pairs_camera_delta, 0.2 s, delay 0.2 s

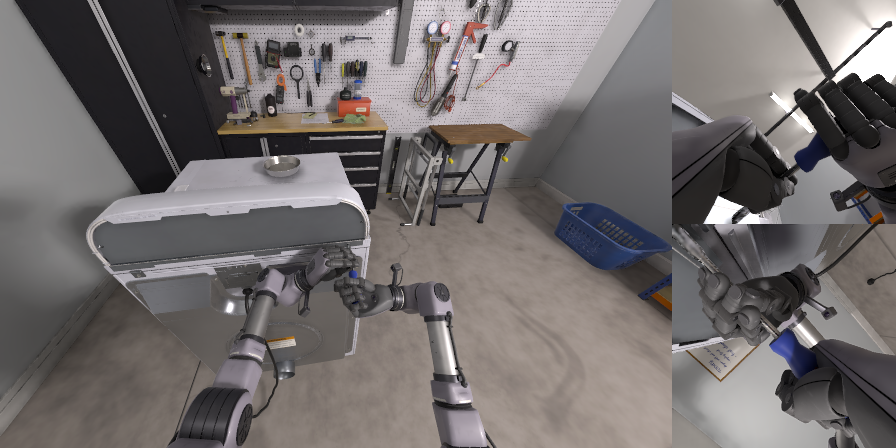R 19 131 508, -51 -52 -68, -85 42 32, 0, tips 28 73 100, 23 54 71, 5 37 67, -11 35 65, -27 36 55. L 51 111 619, 98 -10 16, -3 77 64, 0, tips 14 -45 123, 21 -51 126, 5 -47 123, -11 -51 121, -29 -53 109. Base. Head 0 40. Camera 1385, 0 -77 -64

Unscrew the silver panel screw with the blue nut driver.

R: position x=-9 y=+6 z=+4 rotation rx=+3.5 ry=+9.9 rz=-8.7 thumb thumb_x=+1 thumb_y=+12 thumb_z=-14 index index_x=+0 index_y=+2 index_z=-2 middle middle_x=+0 middle_y=+5 middle_z=-2 ring ring_x=+0 ring_y=+1 ring_z=-12 little little_x=+0 little_y=+0 little_z=+0 | L: position x=-7 y=-2 z=+1 rotation rx=+0.0 ry=-0.3 rz=-0.1 grip=+1 thumb thumb_x=+7 thumb_y=-39 thumb_z=-25 index index_x=-2 index_y=+27 index_z=-14 middle middle_x=+0 middle_y=+9 middle_z=-6 ring ring_x=+0 ring_y=+5 ring_z=-2 little little_x=-1 little_y=+1 little_z=+0 | base forward=+0 left=+0 turn_left=+0.0
